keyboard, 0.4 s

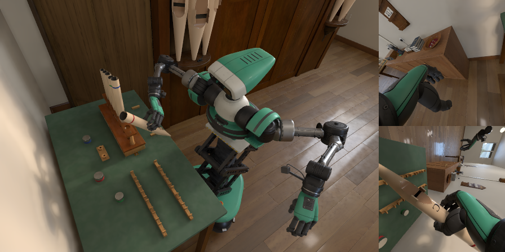R -154 764 761, -54 61 -57, 75 5 -66, 36, tips 16 21 124, 21 72 125, 4 72 125, -13 71 121, -28 68 109. L 431 811 338, -1 100 1, 33 0 94, 62, tips 15 -9 125, 21 -85 126, 4 -86 125, -12 -86 122, -26 -84 111. Base. Camera 1093, 4 70 71, 100 -6 0

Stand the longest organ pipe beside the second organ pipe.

R> a66 r59 w70 k12 e6 j13 x15 index 0 -1 0 middle 0 -1 -1
